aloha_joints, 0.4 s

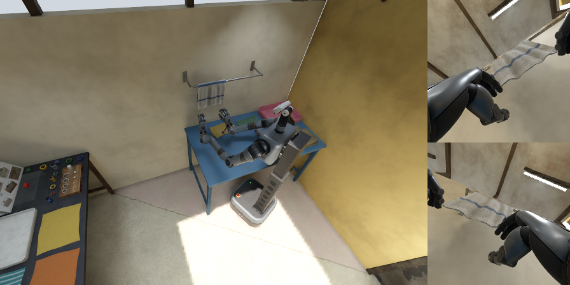R joints 40 25 -62 72 -95 -79 125, 648 -21 294, 98 -10 15, -15 2 99, 40, tips 17 19 124, 26 75 125, 6 75 125, -15 76 121. L joints 26 13 -13 66 5 51 20, 722 157 296, 86 -47 17, 14 -8 -99, 40, tips 17 -19 124, 26 -75 124, 6 -75 125, -15 -75 121. Torso joints 688. Base. Camera -261 1060 1469, 44 -49 -75, -71 -70 5
[0.452, 0.223, -0.228, 1.146, 0.093, 0.882, 0.345, 0.42, 0.017, -0.019, 0.124, 0.026, -0.075, 0.124, 0.006, -0.075, 0.125, -0.015, -0.075, 0.121, 0.702, 0.431, -1.079, 1.250, -1.662, -1.381, 2.188, 0.42, 0.017, 0.019, 0.124, 0.026, 0.075, 0.125, 0.006, 0.075, 0.125, -0.015, 0.076, 0.121, 0.688, 0.000, 0.000, 0.000]

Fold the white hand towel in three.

[0.482, 0.206, -0.223, 1.111, 0.158, 1.057, 0.300, 0.42, 0.017, -0.018, 0.124, 0.026, -0.075, 0.124, 0.006, -0.075, 0.124, -0.015, -0.075, 0.121, 0.753, 0.413, -1.092, 1.191, -1.774, -1.493, 2.233, 0.42, 0.017, 0.018, 0.124, 0.027, 0.075, 0.125, 0.006, 0.075, 0.125, -0.015, 0.075, 0.121, 0.689, 0.000, 0.000, 0.000]
